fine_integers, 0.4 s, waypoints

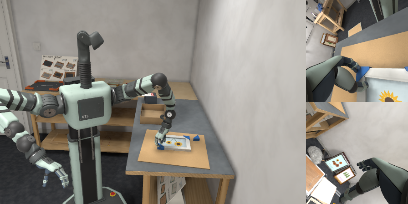R 480 -265 158, 35 -5 -94, 59 78 18, 81, tips 13 -10 103, 18 89 104, 3 90 105, -11 90 102. L 268 391 43, -4 25 -97, -17 95 26, 36, tips 12 -13 104, 20 -60 104, 5 -62 104, -9 -34 55. Base. Camera 1278 -325 831, -78 49 -38, 51 86 5
47954,-26491,15815,9243,26267,1020,8060,1253,-1036,10329,1773,8899,10427,332,8963,10528,-1053,8991,10217,26824,39071,4252,2716,-30868,-4029,3562,1213,-1296,10437,1955,-6037,10391,499,-6199,10397,-879,-3388,5496,0,0,0

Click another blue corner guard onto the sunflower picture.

48061,-26323,15862,9243,26274,997,8060,1251,-1032,10330,1776,8896,10428,329,8961,10529,-1056,8988,10219,26785,39694,3601,2742,-30793,-4425,5021,1218,-1089,10437,2060,-7795,10614,561,-7575,10659,-880,-3392,5430,6,6,0
